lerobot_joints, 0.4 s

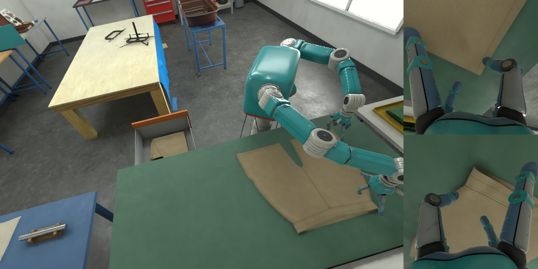R joints 75 62 -76 54 -84 82 -11, 571 -487 282, 0 0 -100, -96 -29 1, 60, tips 0 -37 123, 95 0 110, 0 36 123, -94 0 111. L joints 103 2 -91 61 -75 74 -88, 433 -114 279, -1 0 -100, -96 -28 1, 59, tips 0 36 123, 95 0 110, 0 -36 123, -94 0 111. Torso joints 384. Base. Camera 115 -1076 1190, -36 55 -76, 90 42 -12
{"right_j1.pos": 75.3, "right_j2.pos": 62.5, "right_j3.pos": -76.4, "right_j4.pos": 53.6, "right_j5.pos": -83.5, "right_j6.pos": 81.9, "right_j7.pos": -10.7, "right_grip.pos": 47, "right_thumb_x.pos": 0.0, "right_thumb_y.pos": -36.6, "right_thumb_z.pos": 123.3, "right_index_x.pos": 94.5, "right_index_y.pos": 0.0, "right_index_z.pos": 110.1, "right_middle_x.pos": 0.0, "right_middle_y.pos": 36.4, "right_middle_z.pos": 123.1, "right_ring_x.pos": -93.9, "right_ring_y.pos": 0.0, "right_ring_z.pos": 110.7, "left_j1.pos": 102.8, "left_j2.pos": 2.0, "left_j3.pos": -91.5, "left_j4.pos": 60.5, "left_j5.pos": -74.9, "left_j6.pos": 74.5, "left_j7.pos": -87.6, "left_grip.pos": 47, "left_thumb_x.pos": 0.0, "left_thumb_y.pos": 36.4, "left_thumb_z.pos": 123.1, "left_index_x.pos": 94.6, "left_index_y.pos": 0.0, "left_index_z.pos": 110.1, "left_middle_x.pos": 0.0, "left_middle_y.pos": -36.4, "left_middle_z.pos": 122.9, "left_ring_x.pos": -93.9, "left_ring_y.pos": 0.0, "left_ring_z.pos": 110.7, "t1.pos": 383.8, "forward.pos": 0.0, "left.pos": 0.0, "turn_left.pos": 0.0}

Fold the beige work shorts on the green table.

{"right_j1.pos": 75.0, "right_j2.pos": 62.0, "right_j3.pos": -76.6, "right_j4.pos": 52.3, "right_j5.pos": -83.3, "right_j6.pos": 81.1, "right_j7.pos": 6.1, "right_grip.pos": 47, "right_thumb_x.pos": 0.0, "right_thumb_y.pos": -36.9, "right_thumb_z.pos": 123.3, "right_index_x.pos": 97.3, "right_index_y.pos": 0.0, "right_index_z.pos": 107.3, "right_middle_x.pos": 0.0, "right_middle_y.pos": 36.2, "right_middle_z.pos": 123.5, "right_ring_x.pos": -96.5, "right_ring_y.pos": 0.0, "right_ring_z.pos": 108.2, "left_j1.pos": 101.4, "left_j2.pos": 1.3, "left_j3.pos": -90.7, "left_j4.pos": 59.6, "left_j5.pos": -76.6, "left_j6.pos": 74.7, "left_j7.pos": -105.3, "left_grip.pos": 47, "left_thumb_x.pos": 0.0, "left_thumb_y.pos": 36.1, "left_thumb_z.pos": 122.8, "left_index_x.pos": 96.8, "left_index_y.pos": 0.0, "left_index_z.pos": 107.9, "left_middle_x.pos": 0.0, "left_middle_y.pos": -36.7, "left_middle_z.pos": 123.0, "left_ring_x.pos": -96.7, "left_ring_y.pos": 0.0, "left_ring_z.pos": 107.9, "t1.pos": 383.8, "forward.pos": 0.1, "left.pos": 0.0, "turn_left.pos": 0.0}
